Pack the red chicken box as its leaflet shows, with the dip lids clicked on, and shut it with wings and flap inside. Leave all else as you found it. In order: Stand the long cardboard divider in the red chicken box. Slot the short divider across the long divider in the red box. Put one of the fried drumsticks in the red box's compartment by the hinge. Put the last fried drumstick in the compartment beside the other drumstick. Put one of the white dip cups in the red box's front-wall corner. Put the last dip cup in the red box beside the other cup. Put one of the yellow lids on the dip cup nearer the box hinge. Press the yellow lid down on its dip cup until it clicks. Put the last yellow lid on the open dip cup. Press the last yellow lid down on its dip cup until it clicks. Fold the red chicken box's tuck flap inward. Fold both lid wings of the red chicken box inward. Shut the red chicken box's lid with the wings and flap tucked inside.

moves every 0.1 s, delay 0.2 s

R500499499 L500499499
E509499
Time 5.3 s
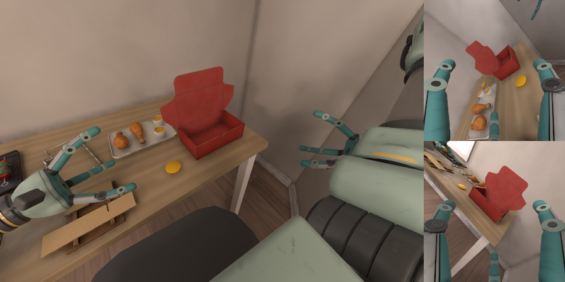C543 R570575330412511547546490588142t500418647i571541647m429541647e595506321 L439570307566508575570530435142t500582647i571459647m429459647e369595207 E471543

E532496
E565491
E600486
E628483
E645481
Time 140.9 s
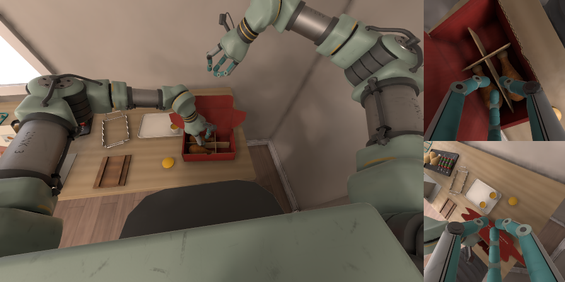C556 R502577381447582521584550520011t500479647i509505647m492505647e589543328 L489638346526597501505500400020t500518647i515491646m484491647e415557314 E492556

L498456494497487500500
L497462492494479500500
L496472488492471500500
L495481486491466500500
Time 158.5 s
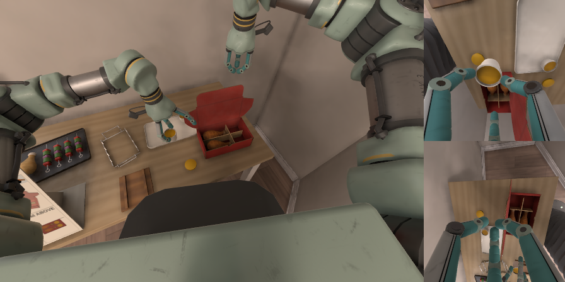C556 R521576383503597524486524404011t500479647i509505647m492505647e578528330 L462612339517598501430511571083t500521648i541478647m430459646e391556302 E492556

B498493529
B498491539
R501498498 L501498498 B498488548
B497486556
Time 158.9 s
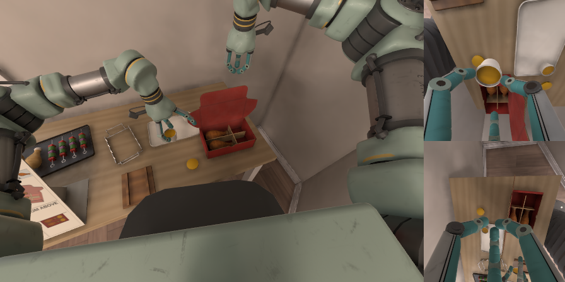C556 R522577383503597524486524404011t500479647i509505647m492505647e578528329 L462612339517598501430511571083t500521648i541478647m430459646e392556302 E492556

B497484563
B497483570
B497481576
B496481581
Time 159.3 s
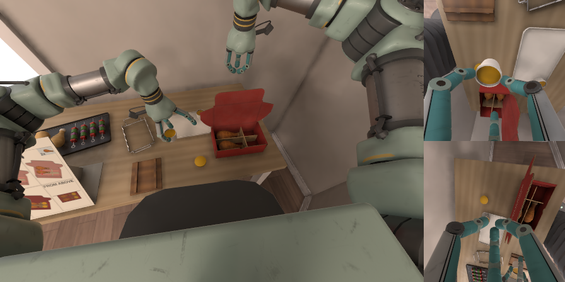C556 R522576383503597524486524404011t500479647i509505647m492505647e578528330 L462612339517598501430511571083t500521648i541478647m430459646e392556302 E492556

B496480584
B496479586
B497478587
B497478587
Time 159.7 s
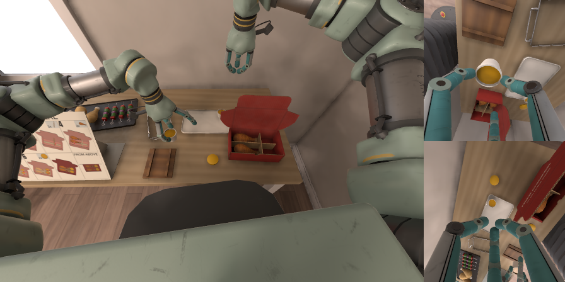C556 R522577383503597524486524404011t500479647i509505647m492505647e578528329 L462612339517598501430511571083t500521648i541478647m430459646e391556302 E492556

B497479586
B496480583
B496481579
B497482574
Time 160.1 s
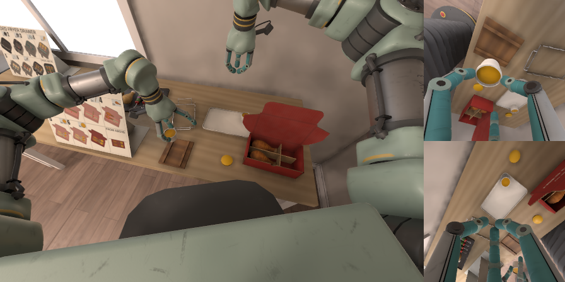C556 R522576383503597524486524404011t500479647i509505647m492505647e578528330 L462612339518598501430511571083t500521648i541478647m430459646e391556302 E492556

B497483569
B497485562
B497487553
B498489544
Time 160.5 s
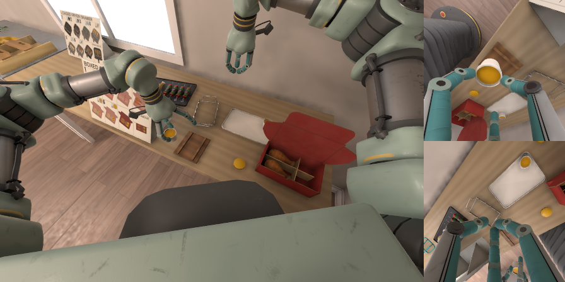C556 R522576383503597524486524404011t500479647i509505647m492505647e578528330 L462612339518598502430511571083t500521648i541478647m430459646e392556302 E492556

B498491535
B499494526
B499496516
hold
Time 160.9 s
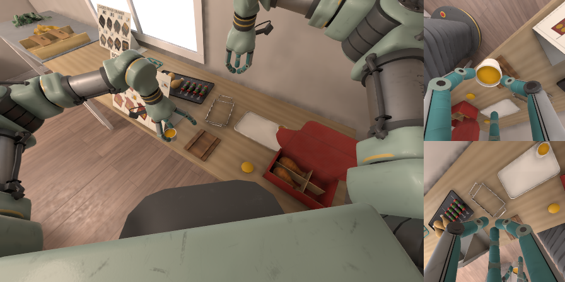C556 R522576383503597524486524404011t500479647i509505647m492505647e578528330 L462612339518598502430511571083t500521648i541478647m430459646e391556302 E492556

hold
hold
hold
Rt500504500i503502500m497502500
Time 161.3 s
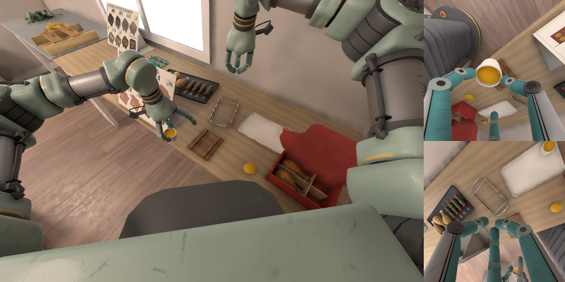C556 R522576383503597524486524404011t500479647i509505647m492505647e578528330 L462612339517598501430511571083t500521648i541478647m430459646e391556302 E492556

Rt500508498
Rt500512494i503502500m497502500
Rt500512494i503502500m497502500
Rt500512493i503502500m497502500
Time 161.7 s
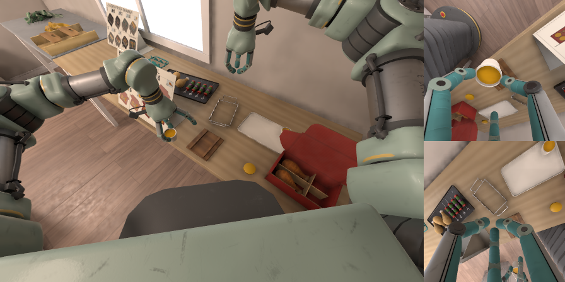C556 R522576383503597524486524404011t500483646i511506647m490506647e578528330 L462612339517598501430511571083t500521648i541478647m430459646e392556302 E492556

Rt500511493i503502500m497501500
Rt500511492i503502500m497501500
Rt500510492i503502500m497501500
Rt500510491i503502500m497502500
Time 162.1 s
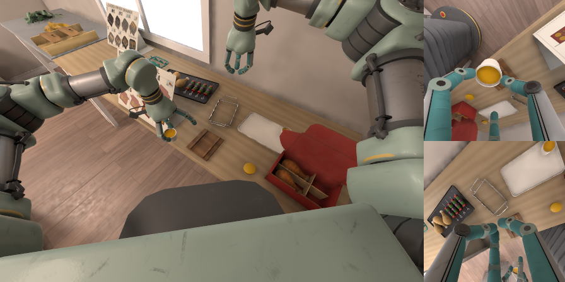C556 R522576383503597524486524404006t500499638i514508647m487508647e578528330 L462612339517598501430511571083t500521648i541478647m430459646e392556302 E492556

Rt500509490i503502499m497502499
Rt500508491i503502499m497502499
Rt500508489i503502499m497502499
Rt500507493i504502500m496502500
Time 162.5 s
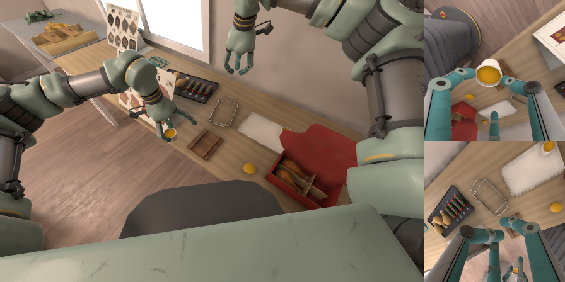C556 R522576383503597524486524404019t500512627i517510647m483510646e578528330 L462612339517598501430511571083t500521648i541478647m430459646e392556302 E492556

Rt500507493i505502501m495503501
R504501498t500505495
R510505497t500504495i504502500m496502500
R521512495t500503496i503502500m497502500
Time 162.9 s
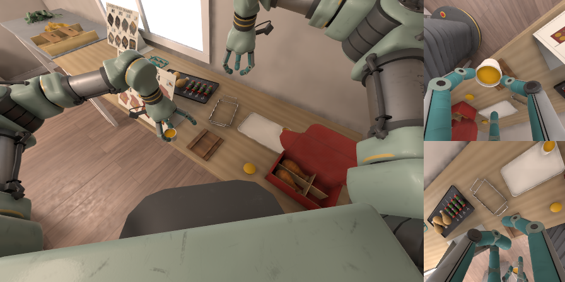C556 R522576383503597524486524404031t500521616i521512646m479512646e578528330 L462612339517598501430511571083t500521648i541478647m430459646e392556302 E492556

R534520493i503502500m496502500
R546528490t500501498i504502501m496502501
R556535489t500501498i504502500m496502500
R561538488i503502500m496502500
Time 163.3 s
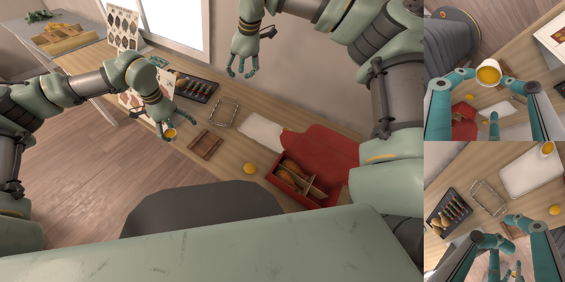C556 R527580383503597524486524404040t500526611i525515646m475515646e583531328 L462612339518598501430511571083t500521648i541478647m430459646e392556302 E492556

R563540487t500501498i503502500m496502500
R563540487500499500500i504502500m496503500
R563540487t500501498i504502500m496503500
R563539487i504502500m496503500
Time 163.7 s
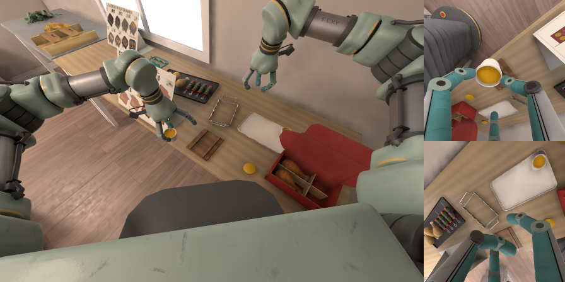C556 R545592380503597524486524404048t500527609i529517647m470517647e599539322 L462612339517598501430511571083t500521648i541478647m430459646e391556302 E492556

R563539487t500500498i504502500m496502500
R563539488t500500498i504503500m496502500
R562540488t500500498m496502500
R560540488t500501497i502502500
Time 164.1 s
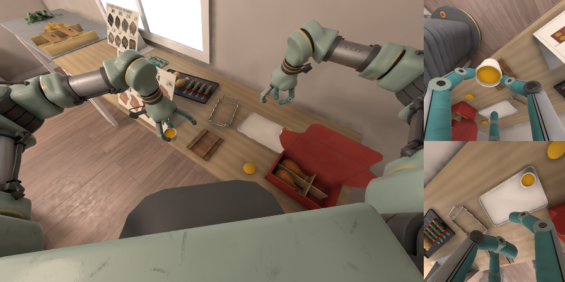C556 R566605376502597524487524404055t500528606i534519647m466520647e614547312 L462612339517598501430511571083t500521648i541478647m430459646e391556302 E492556

R555540488m498501500
R546540490
R534538493
R520533495t500500499
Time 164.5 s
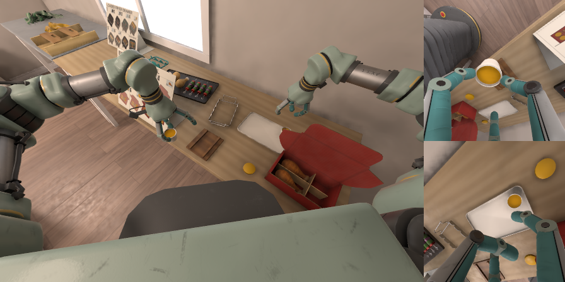C556 R585619373502597524487524404061t500528603i537521647m462522647e624553301 L462612339517598501430511571083t500521648i541478647m430459646e391556302 E492556

R509526497
R503517498
Rt500500501
hold
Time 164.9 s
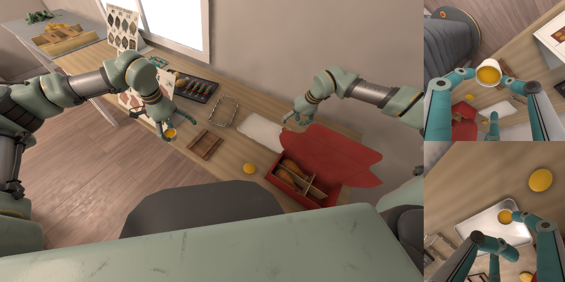C556 R594631372502597524487524404061t500529602i537522647m462522647e627558297 L462612339517598501430511571083t500521648i541478647m430459646e391556302 E492556

hold
hold
Rt500500499
hold
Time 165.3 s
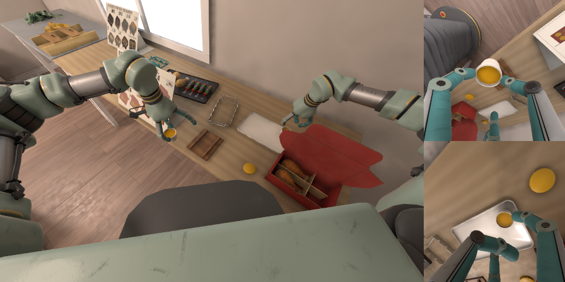C556 R595633372502597524487524404061t500529603i537522647m462522647e627559297 L462612339517598501430511571083t500521648i541478647m430459646e391556302 E492556

hold
R498498499t500500501
R497497499
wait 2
Rt500500499
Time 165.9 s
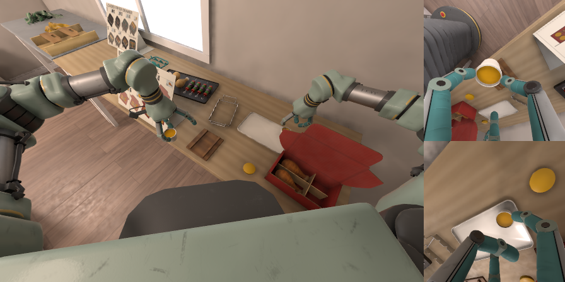C556 R595633372502597524487524404061t500529603i537522647m462522647e627559297 L462612339517598501430511571083t500521648i541478647m430459646e391556302 E492556

hold
hold
R499505499
R499512499
R499522499500499499500
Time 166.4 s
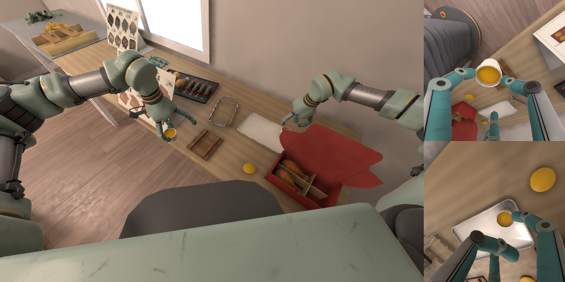C556 R594633372502597524487524404061t500529602i537522647m462522647e627559298 L462612339517598501430511571083t500521648i541478647m430459646e391556302 E492556

R499528498
R499529498
R500525498
R499517499
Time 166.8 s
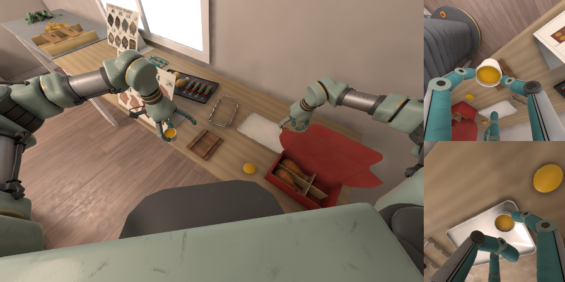C556 R594640372503597524488524404061t500529602i537522647m462522647e626562298 L462612339517598501430511571083t500521648i541478647m430459646e391556302 E492556

R499510499
hold
hold
R499499498
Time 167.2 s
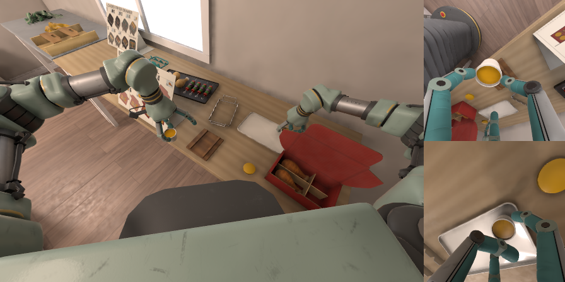C556 R594646372503597524488524404061t500529602i537522647m462522647e625565299 L462612339517598501430511571083t500521648i541478647m430459646e391556302 E492556

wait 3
Ri496498500m504498500
Ri497498500
Ri497498500
Ri497498500m503498500
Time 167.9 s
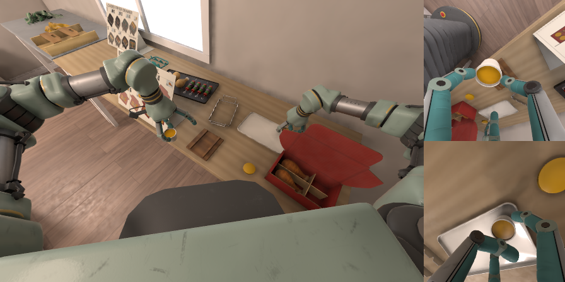C556 R594647372503597524488524404060t500529602i536521647m462522647e625565299 L462612339517598501430511571083t500521648i541478647m430459646e391556302 E492556

Ri497498500m503498500
Ri497498500m503498500
Ri497498500m503498500
Ri497498500m503498500
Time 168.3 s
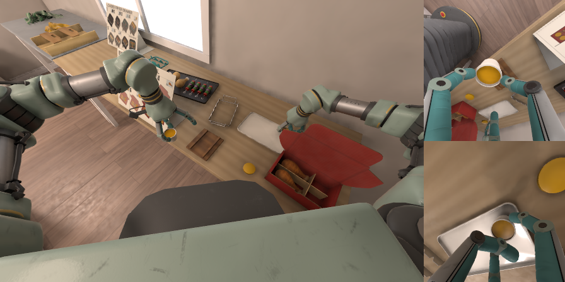C556 R594647372503597524488524404054t500529602i532519647m467519647e625565299 L462612339517598501430511571083t500521648i541478647m430459646e391556302 E492556

Ri497498500m503498500
Ri496498500m504498500
Rm504499500
Ri495499500m505499500
Ri494499499m506500499
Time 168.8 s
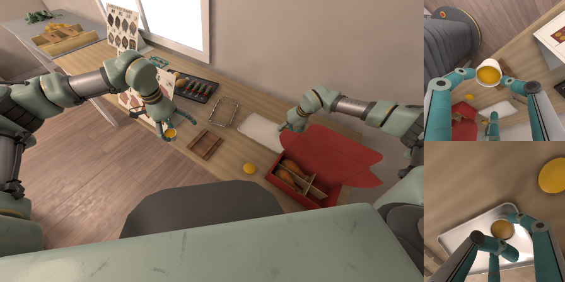C556 R594647372503597524488524404050t500529602i530517647m469517647e625565299 L462612339517598501430511571083t500521648i541478647m430459646e391556302 E492556

Ri493500499m507500499
R499497499 L499499499500502500500
R499496499 L499499499500505500500
R499491499 L499499499500512500500
R499484499 L499498499500519500500
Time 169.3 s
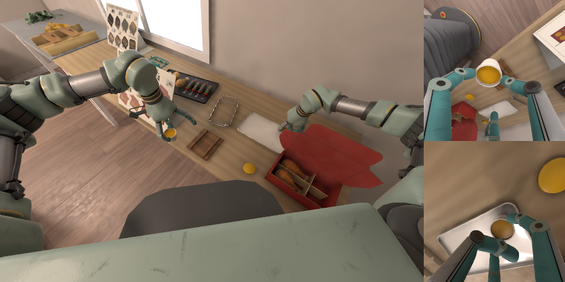C556 R594646372503597524488524404049t500529602i529517648m470517647e625565299 L462612339517598501431511571083t500521648i541478647m430459646e391556302 E492556

R499473499 L498498498500527500500
R499461499 L498498498500532500500
R497451500500501500500 L498499498500535500500
R492444502500504500500e500475504 L498499499500536500500
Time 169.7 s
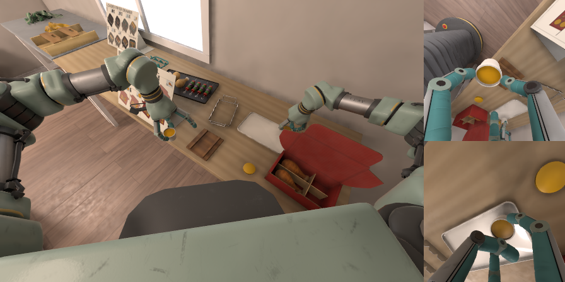C556 R594642372503597524488524404049t500529602i529517648m470518647e625564299 L462612339517598497448511585083t500521648i541478647m430459646e392554303 E492556

R482443507500509500500 L498499499500535500500
R469446514500516500500 L498499499500534500500
R454454521500522500500 L499498499500529500500
R443463527500528500500 L499498499500522500500
